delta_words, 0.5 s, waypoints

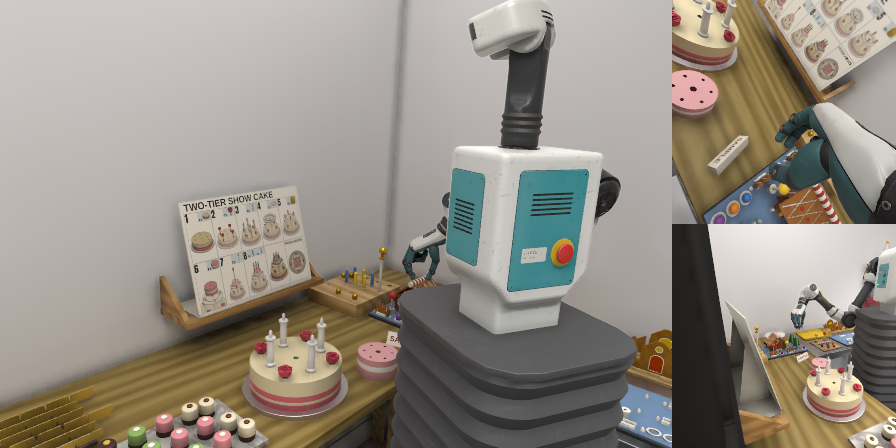R 258 481 1349, -2 100 2, -99 -2 17, 28, tips 15 25 125, 24 69 126, 6 68 125, -10 40 66, -22 39 59. Base. Camera 691, 1 25 97, 100 -4 0

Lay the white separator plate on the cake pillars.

R right 18 down 2 away 14 tipnear 8 cw 11 tipleft 1 close 21t502516496i499490498m500491498r500500499l501501499 B500500500
